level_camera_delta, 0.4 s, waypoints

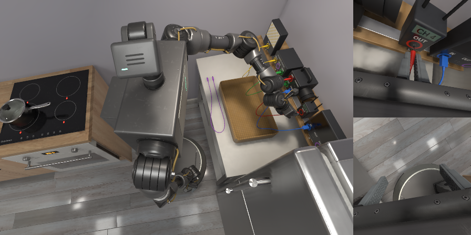R -68 1348 84, -31 88 -36, -95 -24 22, 110. L 561 949 441, 76 64 -6, 15 -27 -95, 10. Base. Camera 1968, -8 90 42, 100 9 0

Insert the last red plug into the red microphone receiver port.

R500500500 L514500502500499502491 B500500500
